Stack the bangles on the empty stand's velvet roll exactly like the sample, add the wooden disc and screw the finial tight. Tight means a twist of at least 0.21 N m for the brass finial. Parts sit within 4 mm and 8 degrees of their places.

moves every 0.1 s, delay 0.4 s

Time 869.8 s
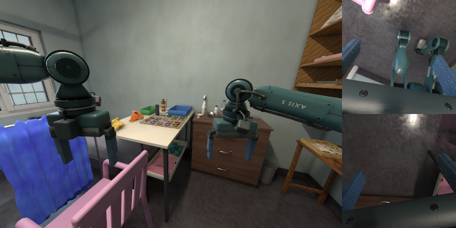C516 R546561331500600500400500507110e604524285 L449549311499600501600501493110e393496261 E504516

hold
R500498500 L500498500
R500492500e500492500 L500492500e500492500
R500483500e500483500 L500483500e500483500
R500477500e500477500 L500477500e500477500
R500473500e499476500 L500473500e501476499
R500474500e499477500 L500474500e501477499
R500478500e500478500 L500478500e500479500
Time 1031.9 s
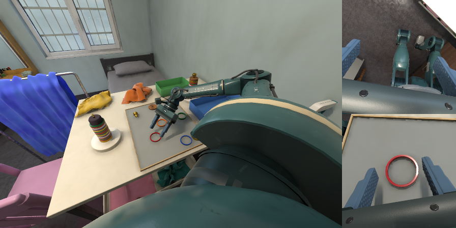C541 R480611343450570450429500571067e573546343 L402539238499600500565501576110e409487163 E450541

R494517494
R497515497
R500510499
hold
hold
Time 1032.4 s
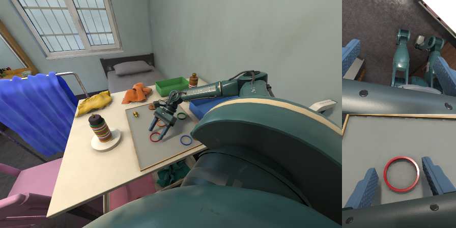C541 R478615341450571450429500571067e571547344 L402539238499600500565501576110e409487163 E450541

R500500500500500500483
hold
hold
hold
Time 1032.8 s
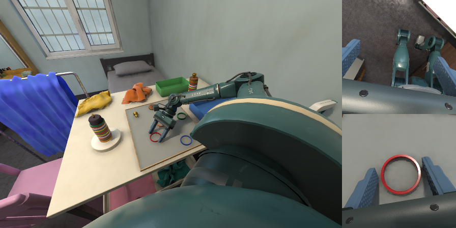C541 R478618341450571450430500571067e570548344 L402539238499600500565501576110e409486163 E450541

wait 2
R498485500500500500504
R494470500500501500500
R481462500500506500500
R469463499500511500500
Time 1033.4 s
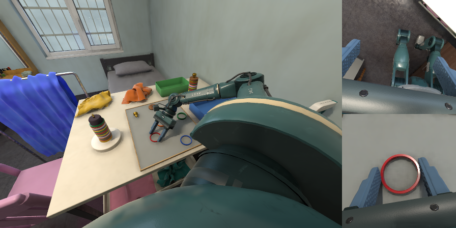C541 R478618341450571450430500571057e570548344 L402539238499600500565501576110e409486163 E450541

R461463498500514501500e488495507
R459464498500514501500
R459464499500514501500
R459465499500514500500
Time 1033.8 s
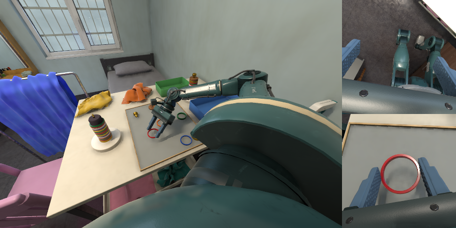C541 R474608341449571452432500573057e571547344 L402539238499600500565501576110e409487163 E450541

R459465499500515500500
R459466499500515500500
R456469499500515501500
R453474499499514501500
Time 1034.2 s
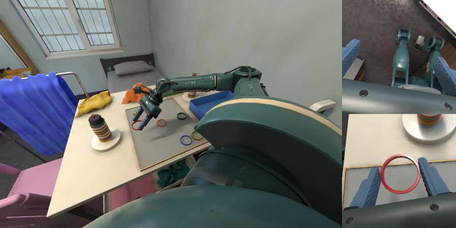C541 R460595340441571462446500584057e564545347 L402539238499600500565501576110e409486163 E450541

R450483499499512501500e454490509
R451490499500509500500
R458496498501507500500
R469501499500505500500
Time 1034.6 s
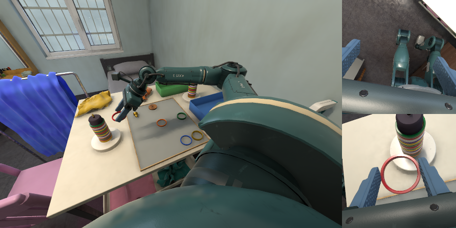C541 R440579340434571477467500594057e552543352 L402539238499600500565501576110e409486163 E450541

R483502500500503501500
hold
hold
hold
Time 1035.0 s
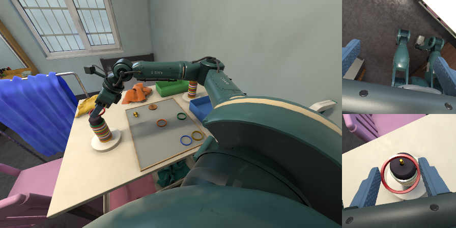C541 R422574339431571485479500598057e533540354 L402539238499600500565501576110e409487163 E450541

R501511499
R501522499
R501525500
R501521500
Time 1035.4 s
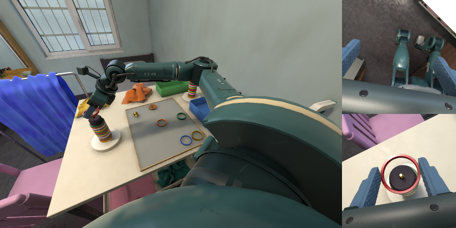C541 R416574339430571488483500599057e529540354 L402539238499600500565501576110e409487163 E450541

R500517500
R500513500
R500507500
hold
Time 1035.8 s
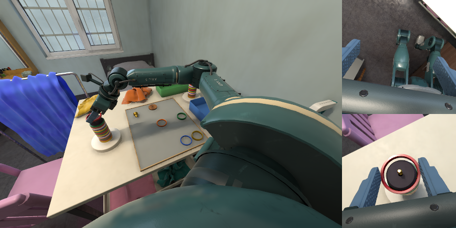C541 R416580339430571488483500599057e529543354 L402539238499600500565501576110e409487163 E450541

hold
hold
R500501500500500499514
R500501500500500499510
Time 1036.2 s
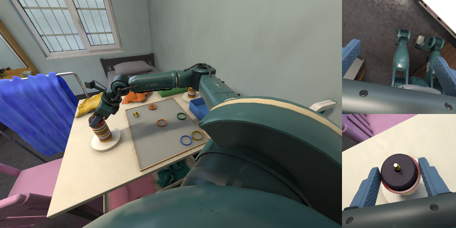C541 R416587339430571488483500599057e529545354 L402539238499600500565501576110e409487163 E450541

hold
hold
R508498502
R524496504
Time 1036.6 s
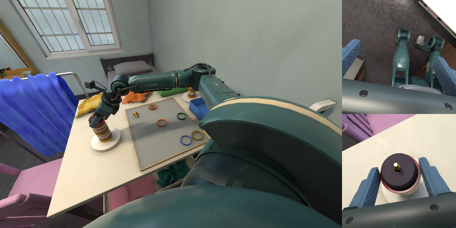C541 R416587339431571488483500599063e529545354 L402539238499600500565501576110e409487163 E450541

R536495505500497501500
R541498504500493500500
R537502503500488500500
R530504500500483500500
